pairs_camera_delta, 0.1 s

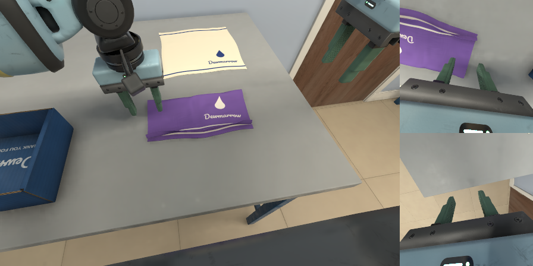R 269 -130 355, 0 55 83, -17 -82 55, 51. L -122 -59 415, 4 55 83, -98 17 -7, 48. Base. Head -10 56. Camera 365, 0 -56 -83

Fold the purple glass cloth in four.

R: position x=+0 y=+0 z=+0 | L: position x=+0 y=+9 z=+18 rotation rx=+0.0 ry=+0.6 rz=-0.4 | base forward=+0 left=+0 turn_left=+0.0
